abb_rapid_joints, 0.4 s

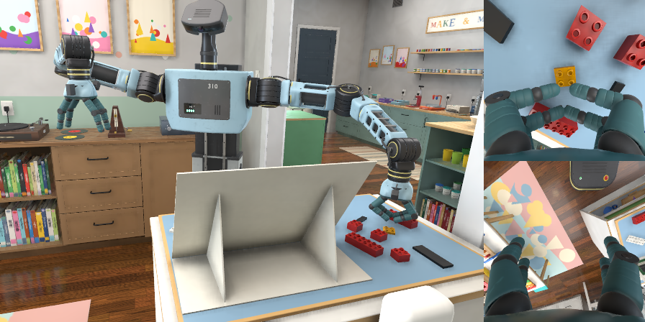R joints 125 64 -108 110 -71 98 135, 426 -279 274, 0 0 -100, 0 100 0, 112, tips 19 -66 131, 19 66 131, -19 66 131, -19 -66 131. L joints 103 89 -126 69 -81 69 -130, 360 639 31, 0 0 -100, -32 -95 0, 10, tips 19 13 107, 19 -13 106, -19 -6 108, -19 6 109. Torso joints 709. Base. Camera 1323 350 460, -95 -16 -27, -17 98 3
T_ROB_R: MoveAbsJ [125.1,64.3,-107.8,110.0,-71.3,98.3,134.7], vmax, fine, tool0;
T_ROB_R: g_MoveTo 111.7;
T_ROB_R: Set_thumb [18.6,-65.9,131.2];
T_ROB_R: Set_index [18.6,65.7,131.2];
T_ROB_R: Set_middle [-18.6,65.7,131.2];
T_ROB_R: Set_ring [-18.6,-65.7,131.2];
T_ROB_L: MoveAbsJ [103.2,88.9,-125.8,69.4,-81.4,68.7,-129.9], vmax, fine, tool0;
T_ROB_L: g_MoveTo 10.1;
T_ROB_L: Set_thumb [18.6,13.4,106.9];
T_ROB_L: Set_index [18.6,-12.9,106.4];
T_ROB_L: Set_middle [-18.6,-6.2,108.5];
T_ROB_L: Set_ring [-18.6,5.9,108.7];
Set_torso [708.6];
Set_base [0.0,0.0,0.0];

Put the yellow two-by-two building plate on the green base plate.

T_ROB_L: MoveAbsJ [103.5,89.2,-125.6,69.7,-81.7,69.1,-129.7], vmax, fine, tool0;
T_ROB_L: g_MoveTo 20.5;
T_ROB_L: Set_thumb [18.6,21.4,110.2];
T_ROB_L: Set_index [18.6,-21.0,110.3];
T_ROB_L: Set_middle [-18.6,-21.0,110.1];
T_ROB_L: Set_ring [-18.6,19.2,110.3];
